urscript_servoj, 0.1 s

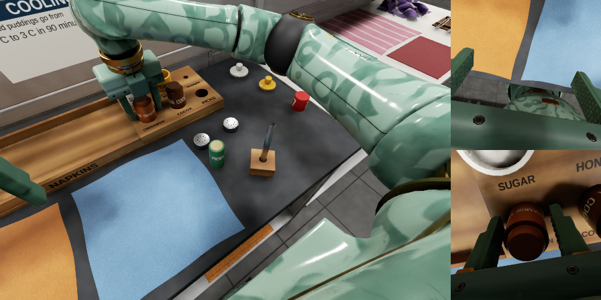R joints 99 21 -75 85 120 -123 104, 595 -87 57, 9 0 -100, 0 -100 0, 53. L joints 138 41 -94 126 155 -109 120, 389 138 181, 0 0 -100, 0 -100 0, 110. Torso joints 185. Base. Head -34 54. Camera 199 -41 386, 48 -33 -81, -57 -82 0
servoj([1.7205, 0.3583, -1.3056, 1.4777, 2.0956, -2.1501, 1.8164]) # right
rq_move(132) # right
servoj([2.4100, 0.7086, -1.6343, 2.2014, 2.7051, -1.9071, 2.0929]) # left
rq_move(0) # left
set_torso([0.185])
set_base([0.000, 0.000, 0.0000])
set_head([-0.6011, 0.9487])

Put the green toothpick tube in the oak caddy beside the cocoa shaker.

servoj([1.7487, 0.3601, -1.3106, 1.4793, 2.1294, -2.1630, 1.8291]) # right
servoj([2.4105, 0.7092, -1.6341, 2.2024, 2.7052, -1.9069, 2.0932]) # left
set_base([0.000, 0.000, 0.0001])
